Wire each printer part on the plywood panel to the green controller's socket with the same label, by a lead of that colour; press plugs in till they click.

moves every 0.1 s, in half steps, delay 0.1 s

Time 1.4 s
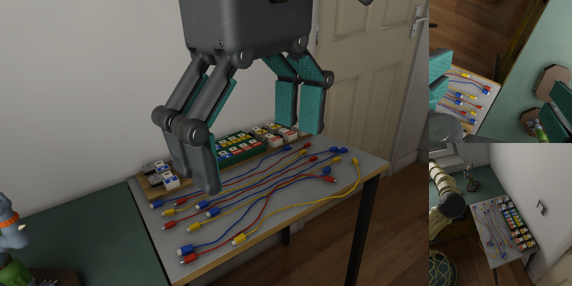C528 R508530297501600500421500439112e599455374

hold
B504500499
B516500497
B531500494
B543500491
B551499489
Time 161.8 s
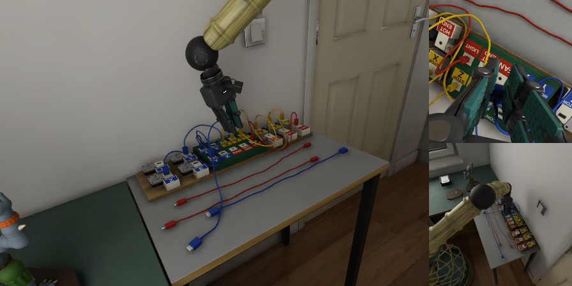C528 R503582429522597512423524441016e585453405

R454530519511514535500
R460544525510510537500e504510509
R469564534510508539500e502520514
R476562539509506531500e499524515
R479538541505502521500e498524517
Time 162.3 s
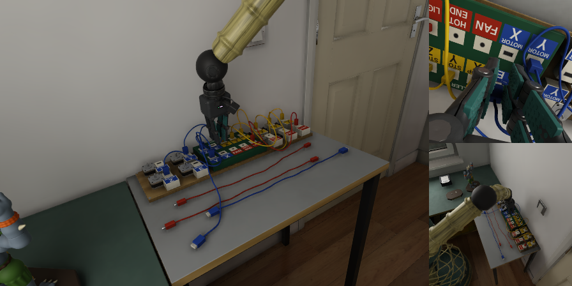C528 R494593436495598519413505451016e585455406

R484514532504500511500e501516512
R495504515e502508505
Re500502500
hold
R500500500
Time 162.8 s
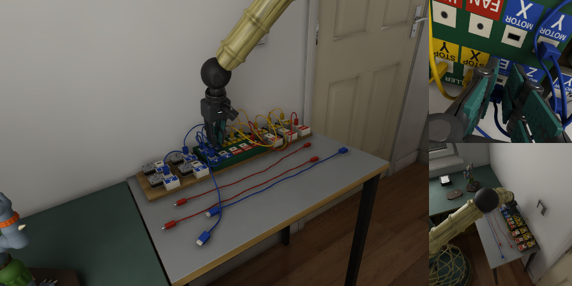C528 R491596441488597521413500451016e584459409

hold
hold
hold
hold
R499508497
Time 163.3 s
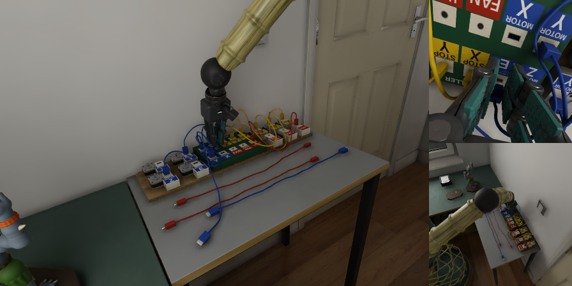C528 R491596441488597521413500451016e584459409

R499516497
R499518497498500499500
R500516500
R500514500
hold
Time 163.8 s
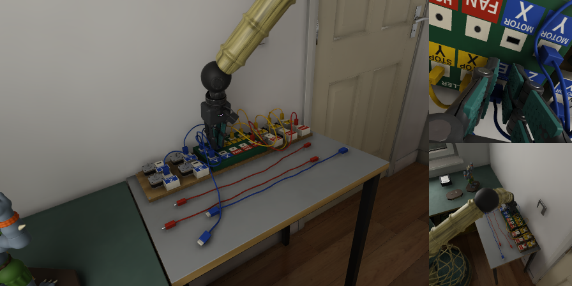C528 R491599441488597521413500451016e583460409

R500510500496500498500
hold
hold
hold
hold
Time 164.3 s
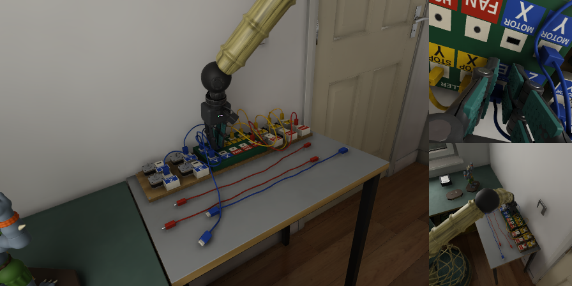C528 R491599441488597521413500451016e583461409

R500510500
R500514500
R500522500
R500528500496500498500
R501526498
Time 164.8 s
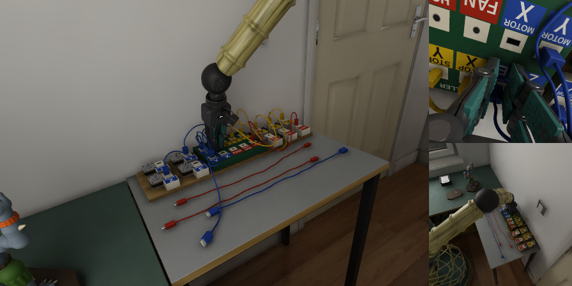C528 R491600441488597521413500451016e583461409

R501520498
R501510498496500498500
R501500498498500499500
R501498498500500500500
hold
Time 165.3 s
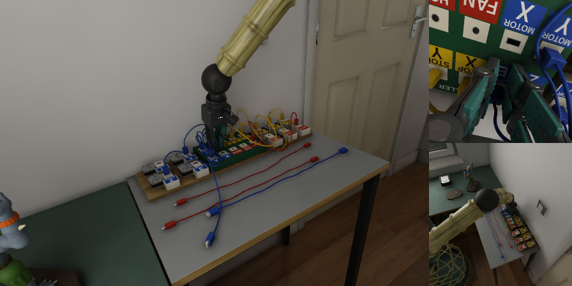C528 R491601441488597521413500451016e583461409

hold
R501498498500500500510
R501498498500500500509
hold
hold
R498496499498500499500
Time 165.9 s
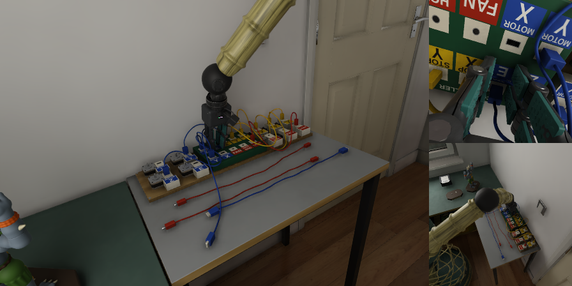C528 R491600441488597521413500451025e583461409

R501474498494498495500
R505448496488498492500e541500525
R506418492481498488500
R508400488476498486500
R511394479471498483500e543492517
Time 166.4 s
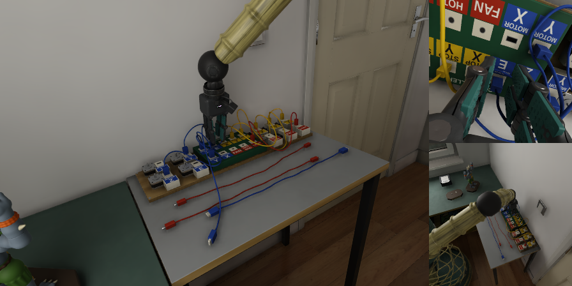C528 R492590440493599513413500450025e590460413

R518402464467500481500e534496513
R530424446466504478500e523496507
R535448426466506478500e515496505
R536472411466510478500e509500505
R534494403469514477500e502510505
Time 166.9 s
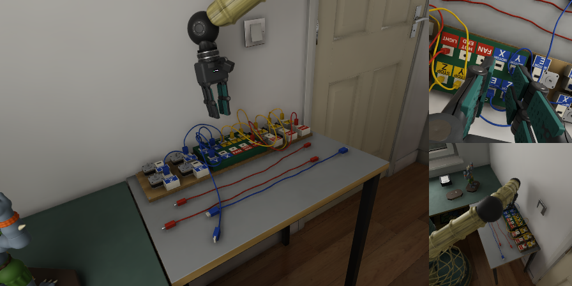C528 R498567428510598485413501452025e598457415

R524510400469516477500
R509518399469518477500
R497526400470520480500
R490530401472524481503e472540511
R486534401472528484503e475546514
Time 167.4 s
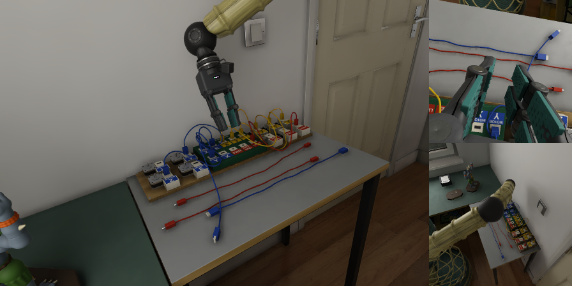C528 R503569402523587456407506464025e595461416

R480536402473528486500e478546513
R477540401474530489500e479548514
R474540401473532491500e485550517
R475540404474532494500e492556521
R477540408475532496500
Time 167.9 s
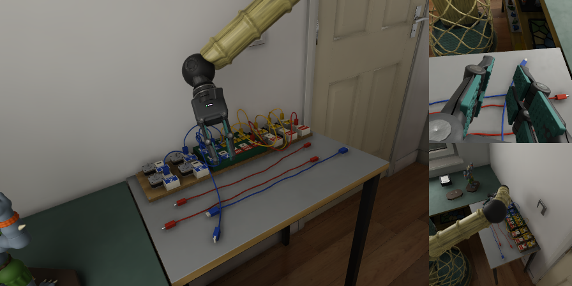C528 R497579374516569430401512489028e589476420

R481540414476534499500
R481540423476534503500
R484540438474534507500
R488542453475532510503
R490542470476532512503
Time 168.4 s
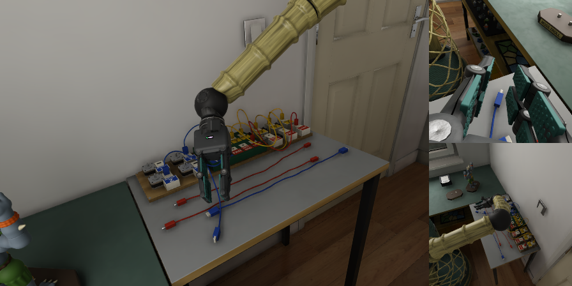C528 R492588356496554416402512513028e592489426

R493542483477530515500
R497542496476528517500
R499544506478528518500e576632536
R501538507482522518500e568618526
R501528503486516515500e552592513
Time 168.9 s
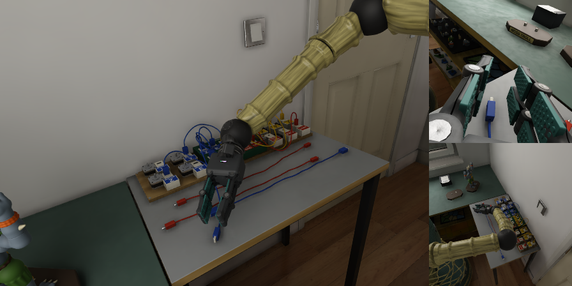C528 R490598352467533411407504536031e607517436

R500516500491510509500e529554506
Re513518502
hold
R500502500
hold
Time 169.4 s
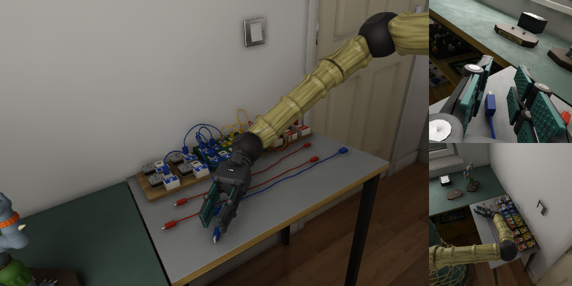C528 R490602353458524412410500543031e614529438

hold
R502504501500494500497
R504508502500488500500
R504514505500484500495
R504518506500484500500
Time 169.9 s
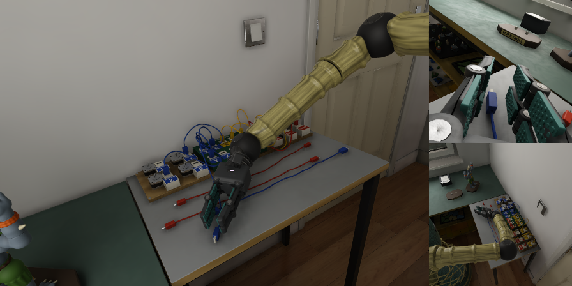C528 R491603353463524410407500538025e611529437

R503516504
R502512501
hold
R500502500
hold
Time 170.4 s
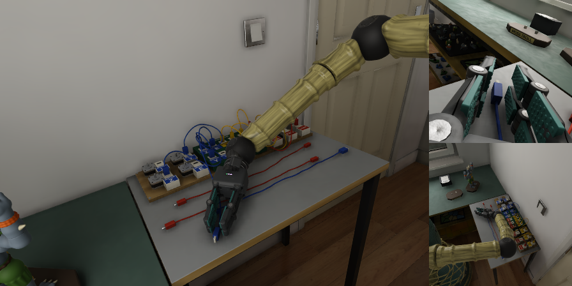C528 R492606354468524408405500533025e609530437

hold
R500500500501498498475
hold
R498500499500500500500
hold
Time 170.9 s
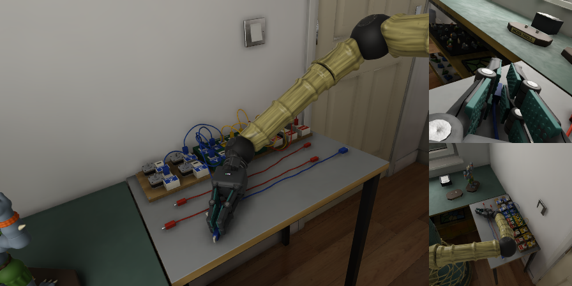C528 R492607354469524408405500532010e608530436

R501498498
R498486499502500492500
R496472500503500481500
R491464504506498471500
R487464507507498465500
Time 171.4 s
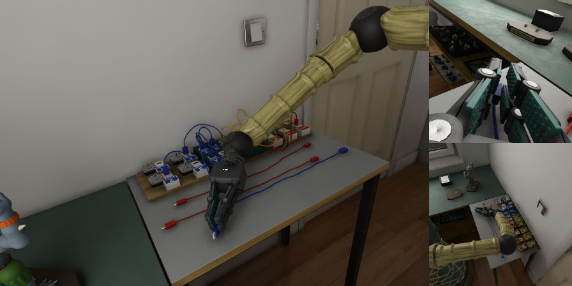C528 R491603354471528408406509532010e606525436

R486472515508498462500
R487482520508496462500
R486486524508496462500e442436468
R486490524510496463500
R486490527512494463500
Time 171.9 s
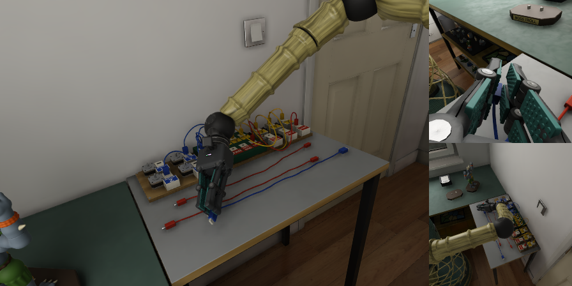C528 R487597360486542410413538531010e593503430

R486492527514494464500
R485494529515494463500
R487496529516494463500
R486494531517494466500
R486496531521492468500
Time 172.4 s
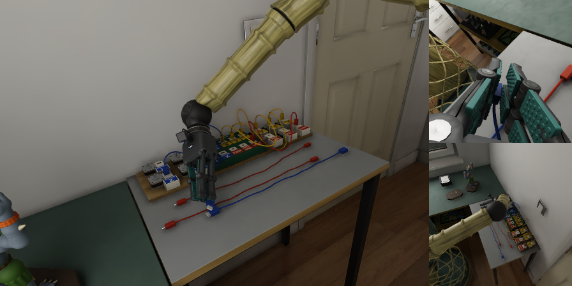C528 R484595368507554416429561534010e576489418

R487496534523492469500e440478447
R486496536524492470500e445480445
R489494539527492473500e446478443
R489494539530492477500e449478442
R489494539534492481500e453474442
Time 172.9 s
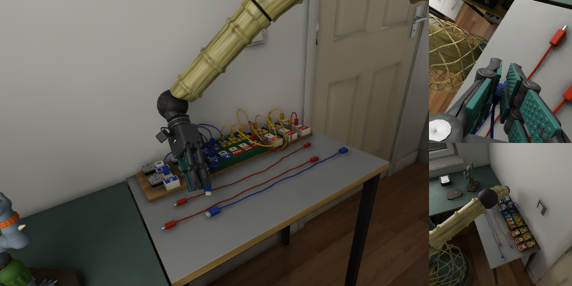C528 R481594378528566431444570545010e560483403

R489494539537494485500e455474443
R490494542538494488500e463472445
R489496544539496493500
R489496544539498498500e480466456
R490496542539498502500e495470475
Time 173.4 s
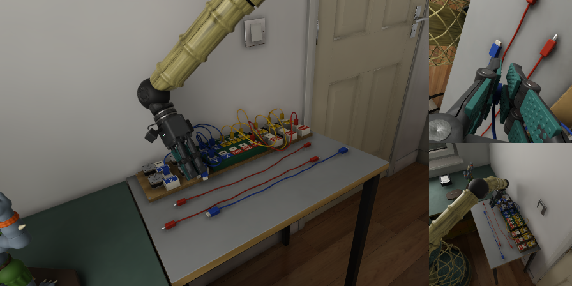C528 R478592389539582457450558564010e550476389

R491498545539500507500e504470484
R489498544538502508500e507472490
R484498544537504510500e503470481
R481502546537504515500e502474483
R475510554537506516500e500488491
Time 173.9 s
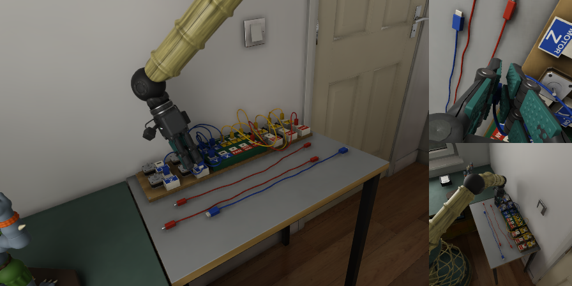C528 R474592401533594488449529581010e550468384

R469516561534506517500e491496487
R469516556529506515500e485500481
R476512542521506511500
R486508522512502508500
R496504507504500505500
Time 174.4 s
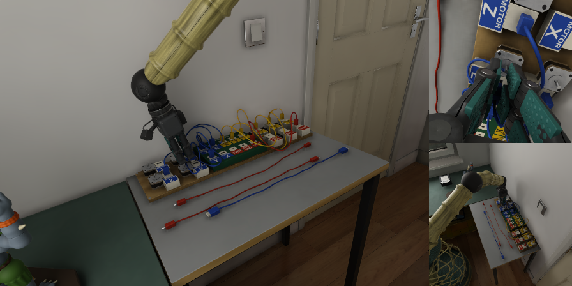C528 R467595415522597510452501587010e547467380

R500500500
hold
hold
R501504498
R501508498
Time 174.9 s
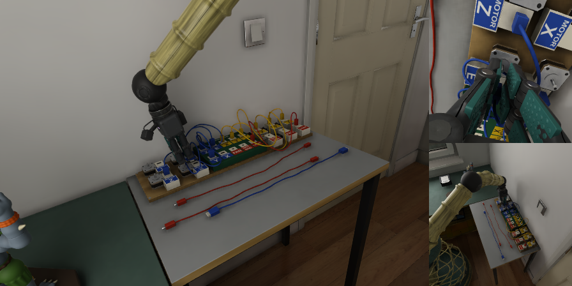C528 R467595415520597511451500587010e547467379

R501512498501500498500
R502512501
R511508505
R519502512
hold
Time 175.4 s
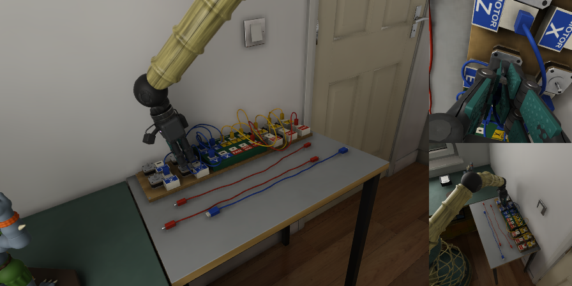C528 R469598416521597512451500587010e547467380

R502498501
R496502495
R496506498
R501512498497500501500
R501516498496500503500
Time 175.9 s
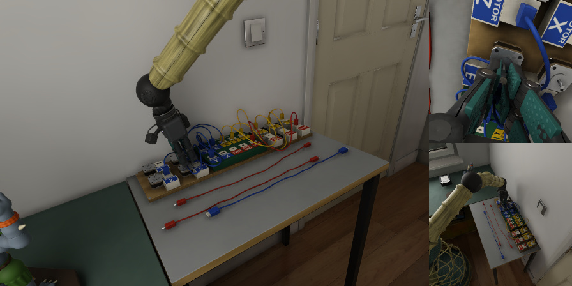C528 R469599416521597512451500587010e547468380

hold
hold
hold
R501514498
R501518498
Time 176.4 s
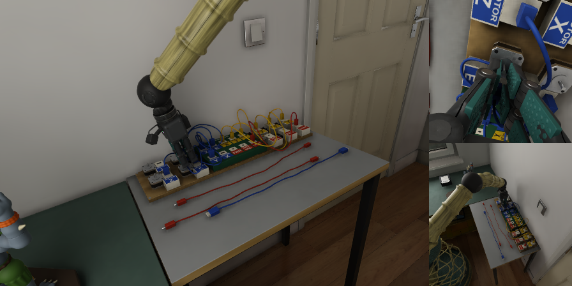C528 R469599416521597511451500587010e547468380

R501524498
R501530498498500504500
hold
R501524498
R501514498497500501500
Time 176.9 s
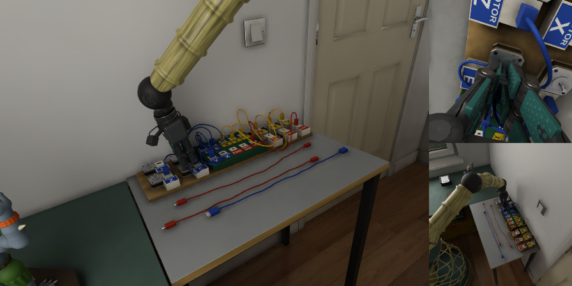C528 R469600416520597512451499587010e546469380

R501506498498500499500e505502507
R501504498
hold
hold
R501502498500500500512
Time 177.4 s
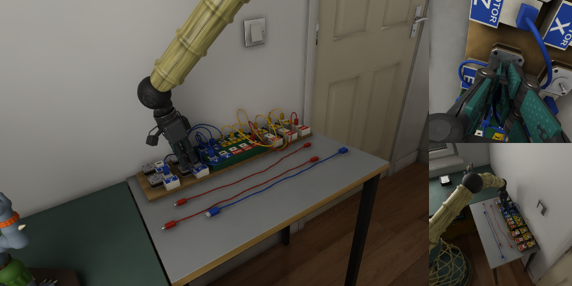C528 R469600416521597511451500587010e547469381

hold
hold
hold
R500494496497496496500
R500478491495490493500
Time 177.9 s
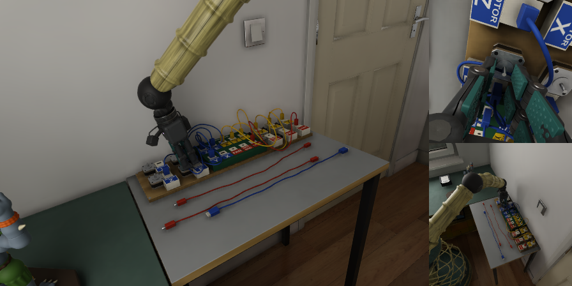C528 R469600416521597511450501587023e547469381

R497456487492482489500
R498436481489474486500e519490516
R500428478488468485500e527490527
R501426480487468482500e517492515
R502432479485468481500
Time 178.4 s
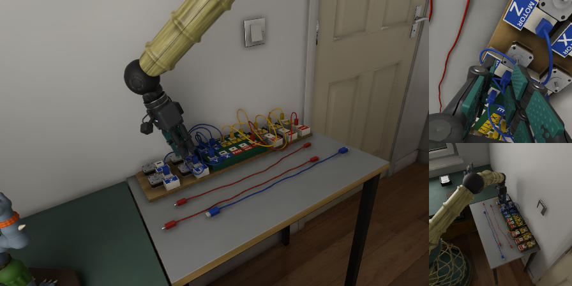C528 R469586411530595508434514574023e550466383

R505442478485468481500
R511452479484468483500
R515460479484468483500
R519470476483468485500
R519478476483468485500e504498505
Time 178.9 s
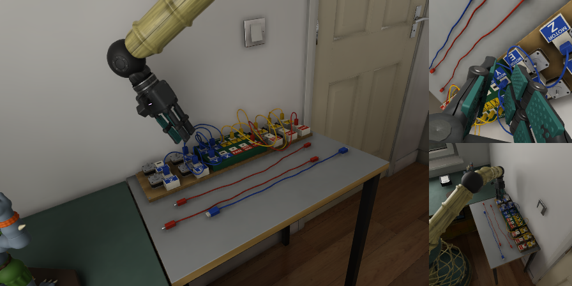C528 R472572406542590506419534548023e552463382

R523486476483470485500e504502509
R527492478484470483500e504502506
R531496478483468485500e505500507
R537500481483468485500e509498509
R545502487481468484500
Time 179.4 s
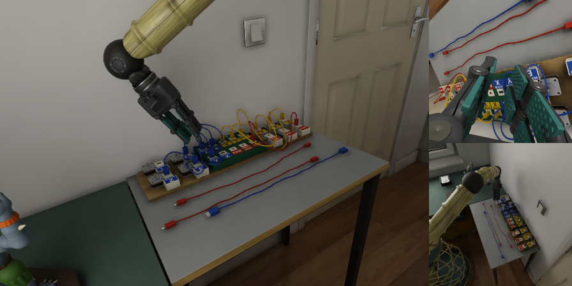C528 R480570399553584507416552513023e554462384

R549504491481470484500
R555506497480470486500
R563506500480470486500e529492526
R570508504480470486500e534492531
R574510509483470485500e534492531
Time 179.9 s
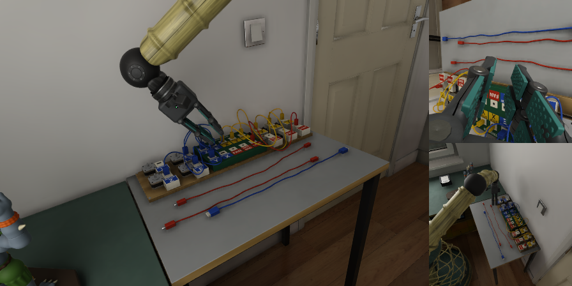C528 R496571398562578509425563479023e561460390

R579512513481468484500e537492532
R584514516480470486500e542492532
R589514519480472486503e545494534
R590514521481470484500e545494534
R590516521480470483500e544496533
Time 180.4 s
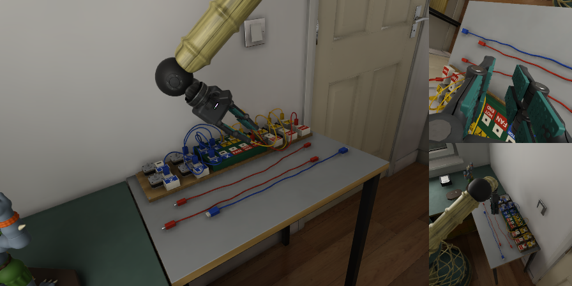C528 R519575403569571515444565449026e572458399

R592518522480470483500e544498533
R594518523480472483500e546500533
R594516523480472483500e546500533
R595516521480472481503e545502530
R596518522480472481500e545502530
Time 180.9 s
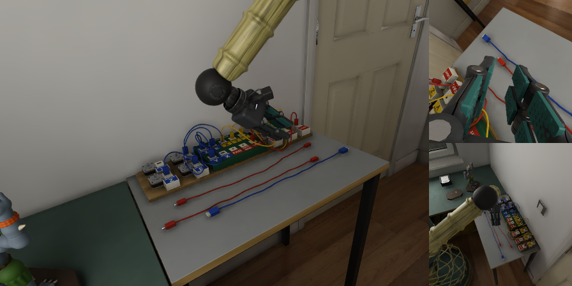C528 R542579409574564521468560427026e582457407

R596518524480472481500e545504527
R597518525480472481500e545504527
R597520525481474479500e543506526
R597520525481474479500e542508524
R593522525480474477500e536512523
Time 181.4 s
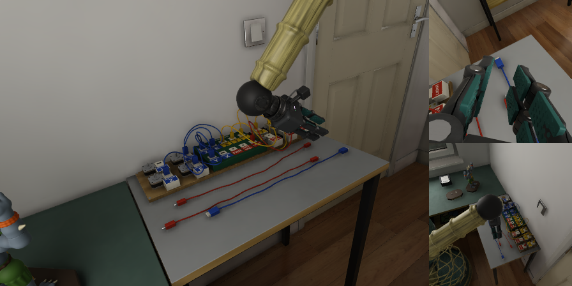C528 R571585416578554531502547412029e597459416

R584522525480476477500e526516520
R570524522480476477500e514518516
R554526521480476477500e501522512
R538528522483478476500e487526509
R524530519482480473500e471536508
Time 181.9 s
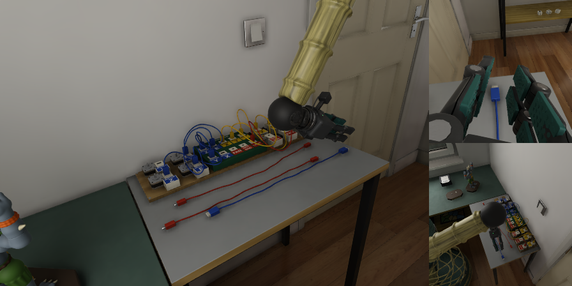C528 R588592422581543540531526409029e600464420

R510534516483480471500e461546507
R498536517483480471500e445544497
R495534515484484474500e426530478
R495526511487488478500e430520474
R495516506491492487500e457516483
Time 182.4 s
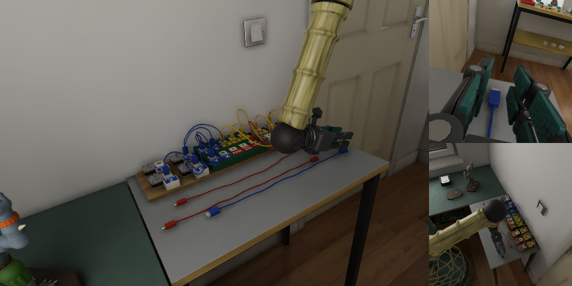C528 R589600427584529547548503412029e585473417

hold
R502502501500500500500
hold
R498500499
hold
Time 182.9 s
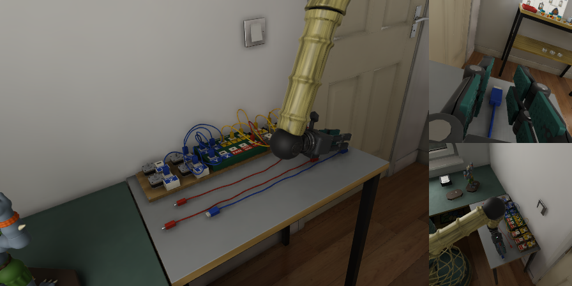C528 R589602427584528547549500413029e583474417

hold
R506504501
R511510501
R513518502
R511520501
R506518501
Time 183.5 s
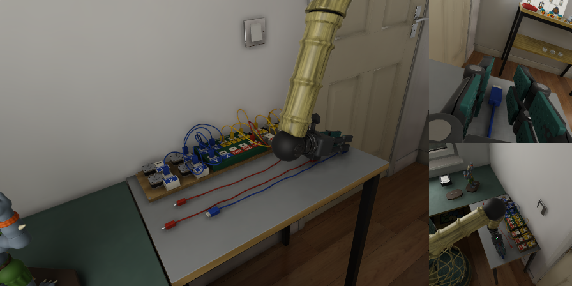C528 R591604427584528547549500413029e583477417

R503512499500502500500
R501506498
hold
hold
hold
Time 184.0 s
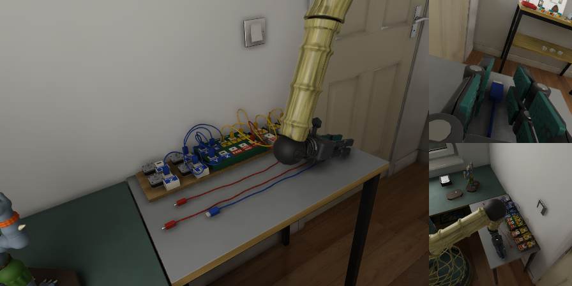C528 R591607427584528546548500412029e583478418

R498500499500500500471
hold
R500500500
hold
R500494500e509496505
